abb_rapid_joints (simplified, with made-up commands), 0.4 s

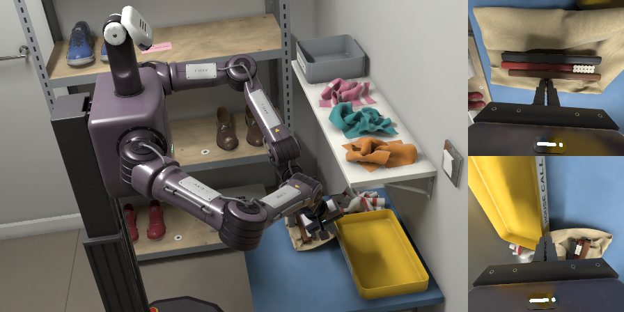R joints 78 46 -101 97 -40 -17 38, 573 -131 73, 42 28 -86, -90 0 -44, 2. L joints 91 0 -124 77 -56 7 -14, 471 -14 17, 0 0 -100, -5 -100 0, 4. Torso joints 762. Base. Camera 240 -1318 1207, 4 82 -57, 99 -12 -9
T_ROB_R: MoveAbsJ [77.8,46.3,-100.8,96.5,-40.4,-17.2,37.5], v10, fine, tool0;
T_ROB_R: g_MoveTo 1.9;
T_ROB_L: MoveAbsJ [90.7,0.5,-124.2,77.4,-56.5,7.3,-13.7], v10, fine, tool0;
T_ROB_L: g_MoveTo 4.2;
Set_torso [761.7];
Set_base [0.0,0.0,0.0];

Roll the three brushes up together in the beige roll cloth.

T_ROB_R: MoveAbsJ [77.8,46.4,-100.8,96.6,-40.3,-17.3,37.5], v10, fine, tool0;
T_ROB_R: g_MoveTo 0.0;
T_ROB_L: MoveAbsJ [92.8,1.6,-122.7,80.3,-58.1,7.6,-12.7], v50, fine, tool0;
T_ROB_L: g_MoveTo 0.0;
Set_base [0.0,-0.1,0.0];
